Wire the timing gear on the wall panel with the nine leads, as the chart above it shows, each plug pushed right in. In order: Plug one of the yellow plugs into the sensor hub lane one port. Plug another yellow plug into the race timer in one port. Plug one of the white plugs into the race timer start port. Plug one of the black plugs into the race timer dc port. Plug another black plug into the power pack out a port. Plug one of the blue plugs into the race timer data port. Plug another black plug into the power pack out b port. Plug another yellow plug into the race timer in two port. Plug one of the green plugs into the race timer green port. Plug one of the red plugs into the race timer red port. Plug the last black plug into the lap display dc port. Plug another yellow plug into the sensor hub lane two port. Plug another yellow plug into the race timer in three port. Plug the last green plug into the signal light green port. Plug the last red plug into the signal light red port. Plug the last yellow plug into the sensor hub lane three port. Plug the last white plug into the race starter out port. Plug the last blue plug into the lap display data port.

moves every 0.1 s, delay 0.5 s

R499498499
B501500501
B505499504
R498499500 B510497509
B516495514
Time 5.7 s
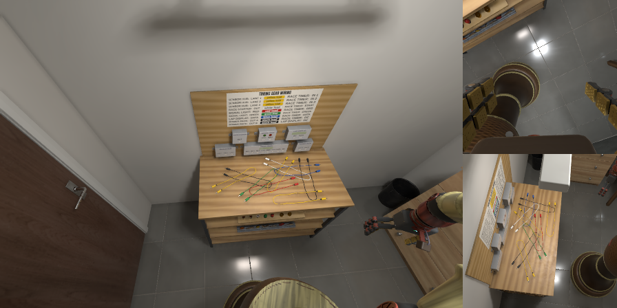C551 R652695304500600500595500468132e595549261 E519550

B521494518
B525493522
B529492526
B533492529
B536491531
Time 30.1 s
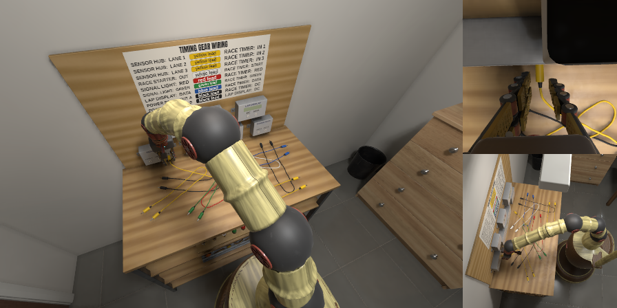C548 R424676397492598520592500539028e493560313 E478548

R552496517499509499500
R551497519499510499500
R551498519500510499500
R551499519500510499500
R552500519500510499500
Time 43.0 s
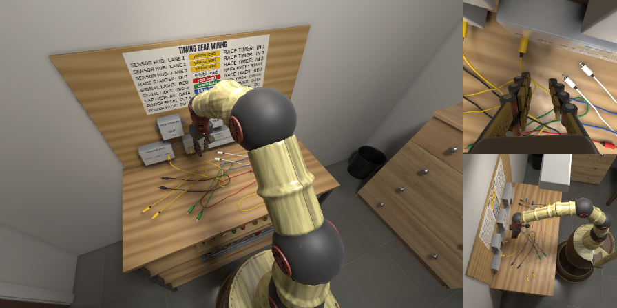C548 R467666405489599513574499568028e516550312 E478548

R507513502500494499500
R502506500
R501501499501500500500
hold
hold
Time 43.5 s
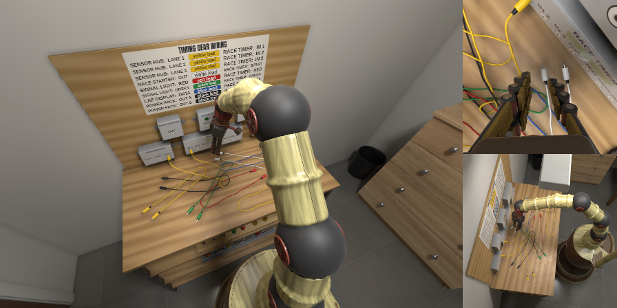C548 R483671410483598504525500597028e522553318 E478548

hold
hold
R500499499
hold
hold
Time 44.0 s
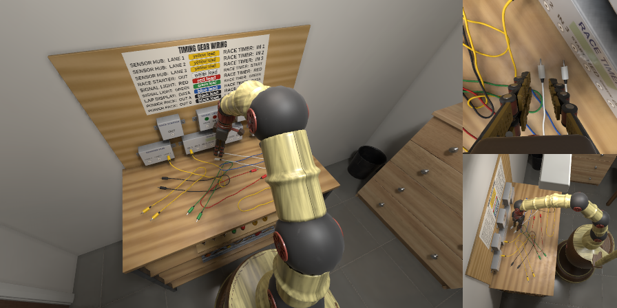C548 R485675411483598504520500598028e523554320 E478548

hold
R502507500500498500494
R503516501500496500500
R503523502500496500500
R502523502
R501521500500499500500
R501516499
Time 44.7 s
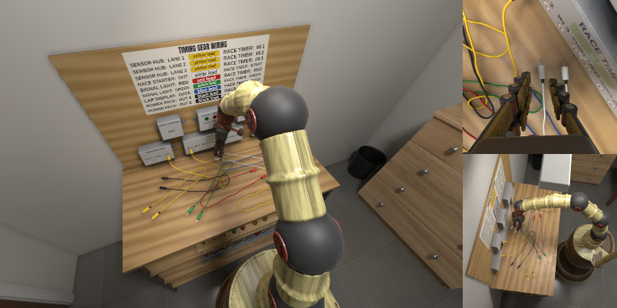C548 R485675410483598504520500598028e523554320 E478548

R501511499
R501507499
R500504499
R500503499
R501502499
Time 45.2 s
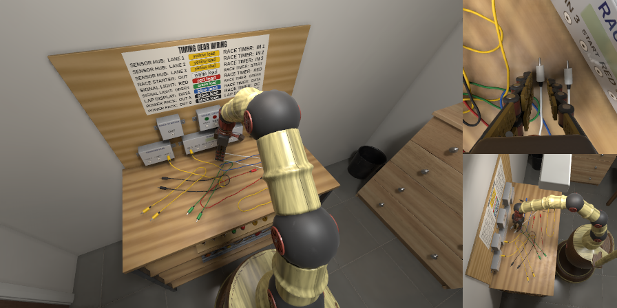C548 R486686411483599502515500599022e522559325 E478548

hold
R501501499500500501478
hold
hold
hold
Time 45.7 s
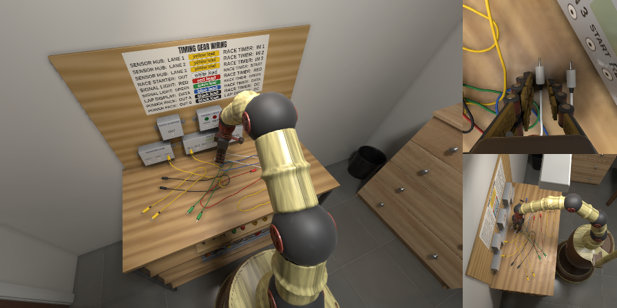C548 R485690411483599502514500599022e521561327 E478548

hold
R501500500
hold
hold
hold
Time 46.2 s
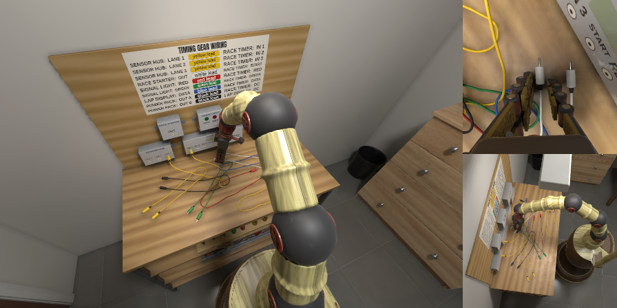C548 R485690412482598502515501599020e521561328 E478548

hold
R501493500
R501486500501500500500
R501474499501501500500
R501465496500505500500
